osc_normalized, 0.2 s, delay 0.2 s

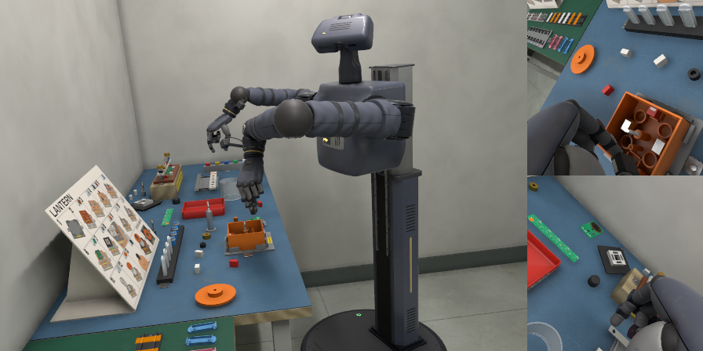R 340 -490 192, 0 0 -100, 98 -17 0, 20, tips 15 23 124, 15 72 125, 6 44 74, -10 40 66, -21 39 59. L 422 11 114, -17 -4 -99, -71 -69 15, 8, tips 15 -31 124, 15 -62 126, 6 -45 63, -10 -43 56, -22 -42 51. Base. Camera 904 1241 555, -38 -89 -26, -91 41 -9

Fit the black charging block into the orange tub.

[0.000, 0.000, 0.000, 0.000, 0.000, 0.000, 0.59, 0.000, 0.000, 0.000, 0.000, 0.000, 0.000, 0.000, 0.000, 0.000, 0.000, 0.000, 0.000, 0.000, 0.000, 0.000, 0.014, 0.074, -0.072, -0.006, 0.006, 0.256, 1.00, 0.000, 0.000, 0.000, 0.000, 0.000, 0.000, 0.000, 0.000, 0.000, 0.000, 0.000, 0.000, 0.000, 0.000, 0.000, 0.000, 0.000, 0.000]
